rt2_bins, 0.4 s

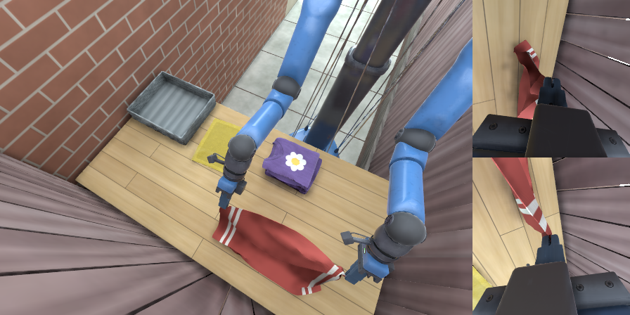R 718 -218 253, 58 1 -82, 82 1 58, 2. L 717 211 253, 58 0 -82, 82 1 58, 2. Base. Camera 828 -82 977, -34 -23 -91, -50 86 -3

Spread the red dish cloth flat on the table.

0 108 128 110 128 139 128 241 108 128 110 128 139 128 246 128 128 128
